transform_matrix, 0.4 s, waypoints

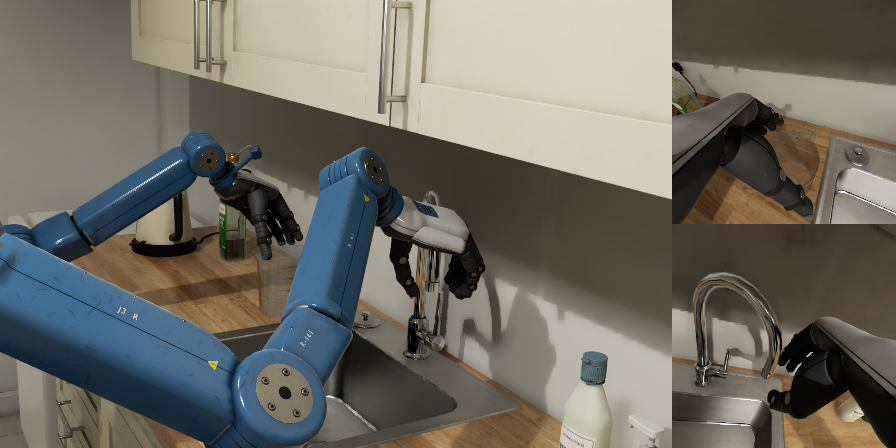R 914 -90 1141, 27 23 -93, 94 -29 20, 48, tips 22 32 177, 30 101 178, 6 101 178, -18 102 173, -39 104 155. L 884 444 1070, 29 -35 -89, -75 -66 1, 136, tips 21 15 175, 30 -149 177, 6 -149 178, -18 -150 173, -40 -147 146. Camera 101 -1180 1589, 48 84 -25, 87 -49 4
right matrix: 0.224 0.935 0.274 0.914 0.928 -0.291 0.232 -0.090 0.297 0.202 -0.933 1.141; gripper: 0.048; thumb: 0.022 0.032 0.177; index: 0.030 0.101 0.178; middle: 0.006 0.101 0.178; ring: -0.018 0.102 0.173; little: -0.039 0.104 0.155
left matrix: 0.595 -0.749 0.293 0.884 -0.664 -0.663 -0.346 0.444 0.453 0.011 -0.891 1.070; gripper: 0.136; thumb: 0.021 0.015 0.175; index: 0.030 -0.149 0.177; middle: 0.006 -0.149 0.178; ring: -0.018 -0.150 0.173; little: -0.040 -0.147 0.146

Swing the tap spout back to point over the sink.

right matrix: 0.279 0.916 0.290 0.887 0.907 -0.350 0.234 -0.025 0.316 0.198 -0.928 1.136; gripper: 0.030; thumb: 0.023 0.047 0.174; index: 0.030 0.092 0.177; middle: 0.006 0.095 0.177; ring: -0.018 0.095 0.173; little: -0.039 0.097 0.155
left matrix: 0.595 -0.746 0.299 0.892 -0.662 -0.665 -0.345 0.437 0.457 0.008 -0.890 1.038; index: 0.030 -0.148 0.177
